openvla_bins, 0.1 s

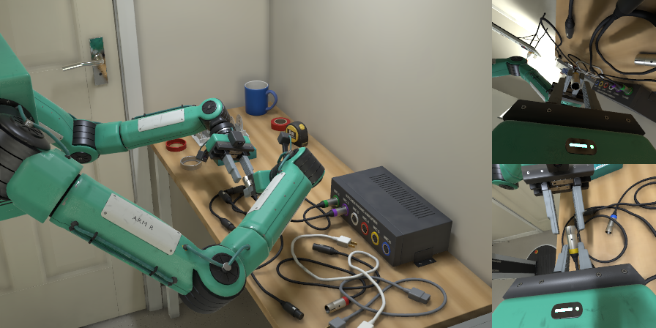R 17 67 1591, -51 27 82, 84 -4 54, 18. L -4 32 1616, 38 76 -53, 79 4 62, 36. Camera 918, -1 -88 -48

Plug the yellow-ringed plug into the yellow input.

131 129 126 124 133 130 0 120 117 129 128 128 128 84
